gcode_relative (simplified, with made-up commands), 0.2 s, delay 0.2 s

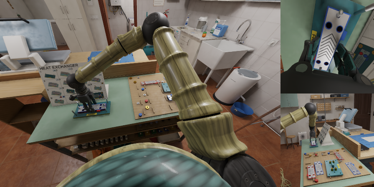R 631 172 43, -1 0 -100, 98 -18 -1, 55. Base. Head -19 46. Camera 126 -27 597, 66 -23 -71, -33 -94 0

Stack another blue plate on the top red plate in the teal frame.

G91 G1 X0.0 Y0.0 Z0.0 A0.0 B0.0 C0.0 S65.5
